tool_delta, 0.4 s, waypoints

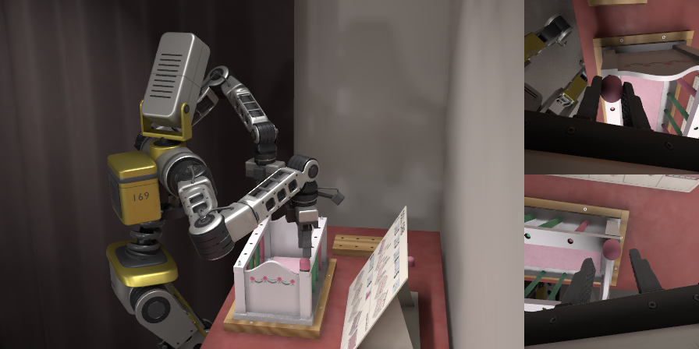R 82 717 1521, 0 100 0, 14 0 -99, 46. L -11 726 1884, 1 100 0, 87 -1 -49, 26. Base. Camera 951, -1 32 95, 100 3 0

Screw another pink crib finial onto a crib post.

R500500500 L492498518500499495474 B500500500
